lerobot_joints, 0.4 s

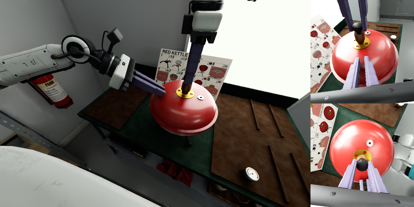R joints 138 -5 -126 62 -30 87 132, 467 23 315, 0 -1 -100, -99 -12 0, 30. L joints 86 72 -75 126 -68 46 -20, 434 107 260, 32 -77 -56, -93 -38 -1, 13. Torso joints 370. Base. Camera 145 27 500, 66 23 -72, 33 -94 0
{"right_j1.pos": 137.8, "right_j2.pos": -5.2, "right_j3.pos": -126.1, "right_j4.pos": 62.5, "right_j5.pos": -30.3, "right_j6.pos": 87.1, "right_j7.pos": 132.3, "right_grip.pos": 23, "left_j1.pos": 86.5, "left_j2.pos": 72.4, "left_j3.pos": -75.4, "left_j4.pos": 125.7, "left_j5.pos": -67.9, "left_j6.pos": 45.7, "left_j7.pos": -19.9, "left_grip.pos": 10, "t1.pos": 369.7, "forward.pos": 0.0, "left.pos": 0.0, "turn_left.pos": 0.0}

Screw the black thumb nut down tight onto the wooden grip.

{"right_j1.pos": 138.1, "right_j2.pos": -4.8, "right_j3.pos": -126.1, "right_j4.pos": 63.3, "right_j5.pos": -30.6, "right_j6.pos": 86.4, "right_j7.pos": 132.4, "right_grip.pos": 33, "left_j1.pos": 86.4, "left_j2.pos": 71.9, "left_j3.pos": -75.9, "left_j4.pos": 125.6, "left_j5.pos": -68.7, "left_j6.pos": 46.2, "left_j7.pos": -19.4, "left_grip.pos": 10, "t1.pos": 369.3, "forward.pos": 0.0, "left.pos": 0.0, "turn_left.pos": 0.0}
